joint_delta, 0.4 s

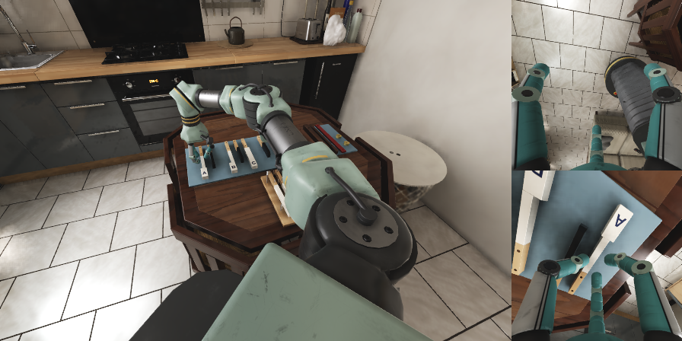R joints 89 47 -98 56 -116 99 106, 592 -454 800, 0 0 -100, 62 79 0, 27, tips 0 -22 147, 19 11 147, -18 10 146. L joints 122 24 -99 78 -106 124 -80, 524 136 1081, 0 0 -100, 0 -100 0, 142, tips 0 82 147, 71 -41 147, -71 -41 147. Torso joints 255. Base. Head -56 43. Camera 73 -70 1296, 41 -61 -68, -83 -56 0

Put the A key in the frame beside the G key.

R469495510486505471510499t500500500i501500500m500500500 B500500500
